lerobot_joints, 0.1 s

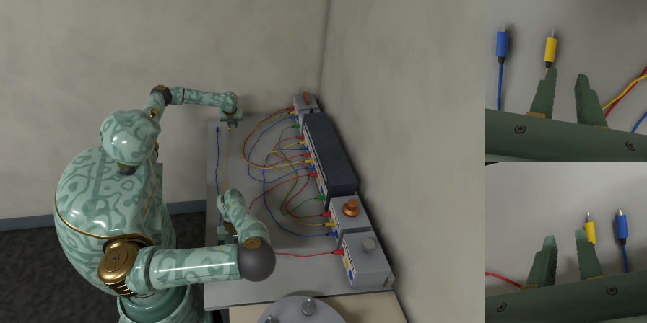R joints 113 17 -114 121 -120 108 -21, 370 -123 56, -2 -39 -92, -100 6 0, 23. L joints 113 83 -114 91 94 -90 119, 462 619 53, 8 38 -92, 98 -19 0, 23. Torso joints 237. Base. Camera 354 -653 989, 8 73 -68, 98 -17 -7
{"right_j1.pos": 113.3, "right_j2.pos": 17.0, "right_j3.pos": -113.9, "right_j4.pos": 120.7, "right_j5.pos": -120.4, "right_j6.pos": 108.3, "right_j7.pos": -20.6, "right_grip.pos": 20, "left_j1.pos": 112.9, "left_j2.pos": 82.7, "left_j3.pos": -114.4, "left_j4.pos": 90.5, "left_j5.pos": 94.4, "left_j6.pos": -89.9, "left_j7.pos": 118.6, "left_grip.pos": 20, "t1.pos": 237.0, "forward.pos": 0.0, "left.pos": 0.0, "turn_left.pos": 0.0}

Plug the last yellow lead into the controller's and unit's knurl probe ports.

{"right_j1.pos": 111.0, "right_j2.pos": 16.2, "right_j3.pos": -112.5, "right_j4.pos": 124.1, "right_j5.pos": -120.5, "right_j6.pos": 109.3, "right_j7.pos": -12.2, "right_grip.pos": 20, "left_j1.pos": 112.0, "left_j2.pos": 85.2, "left_j3.pos": -113.6, "left_j4.pos": 87.3, "left_j5.pos": 94.2, "left_j6.pos": -88.7, "left_j7.pos": 115.6, "left_grip.pos": 20, "t1.pos": 237.0, "forward.pos": 0.2, "left.pos": 0.0, "turn_left.pos": 0.0}
